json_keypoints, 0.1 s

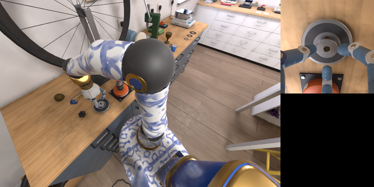R 372 161 62, -1 1 -100, 98 -20 -1, 40, tips 0 -28 145, 24 14 145, -25 14 146. Base. Camera -1 111 554, 47 -32 -83, -57 -82 0
{"arm": {"points": [372.6, 159.4, 182.1, 342.6, 166.9, 62.3, 401.1, 155.0, 61.8], "thumb": [0.0, -27.7, 145.3], "index": [23.7, 13.9, 145.4], "middle": [-24.5, 14.0, 146.1]}, "base": [0.0, 0.0, 0.000]}

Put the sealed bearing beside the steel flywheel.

{"arm": {"points": [372.9, 159.7, 231.8, 341.3, 167.2, 112.2, 402.4, 154.9, 111.5], "thumb": [0.0, -28.8, 146.3], "index": [25.7, 14.9, 146.4], "middle": [-25.6, 15.0, 146.1]}}
